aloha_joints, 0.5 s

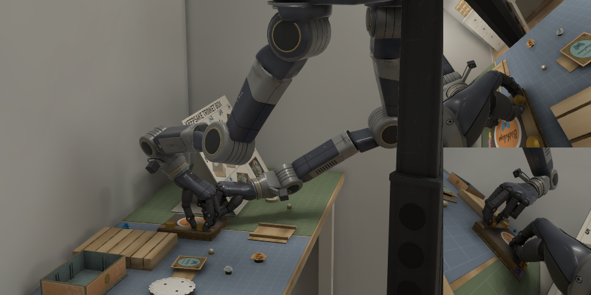R joints 53 15 -94 58 -29 28 40, 460 40 26, 40 52 -75, 47 59 66, 0, tips 15 50 121, 25 52 126, 7 54 127, -10 41 61, -22 40 56. L joints 3 38 -26 41 37 -108 -144, 428 125 39, 0 0 -100, 94 35 0, 17, tips 14 -32 124, 24 -63 125, 7 -65 125, -10 -43 56, -22 -42 51. Torso joints 722. Base. Camera -708 1488 678, 60 -77 -24, -79 -61 -2
[0.052, 0.670, -0.445, 0.718, 0.645, -1.882, -2.520, 0.18, 0.014, -0.032, 0.124, 0.024, -0.063, 0.125, 0.007, -0.065, 0.125, -0.010, -0.043, 0.056, -0.022, -0.042, 0.051, 0.930, 0.265, -1.644, 1.004, -0.513, 0.488, 0.694, 0.00, 0.015, 0.050, 0.121, 0.025, 0.052, 0.126, 0.007, 0.054, 0.127, -0.010, 0.041, 0.061, -0.022, 0.040, 0.056, 0.722, 0.000, 0.000, 0.000]

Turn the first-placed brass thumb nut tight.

[0.110, 0.585, -0.335, 0.836, 0.676, -1.824, -2.257, 0.24, 0.014, -0.030, 0.124, 0.024, -0.066, 0.125, 0.007, -0.068, 0.125, -0.011, -0.043, 0.056, -0.022, -0.042, 0.051, 0.907, 0.265, -1.628, 0.985, -0.512, 0.479, 0.690, 0.00, 0.016, 0.047, 0.122, 0.023, 0.045, 0.124, 0.006, 0.046, 0.123, -0.010, 0.041, 0.061, -0.021, 0.040, 0.056, 0.722, 0.000, 0.000, 0.000]
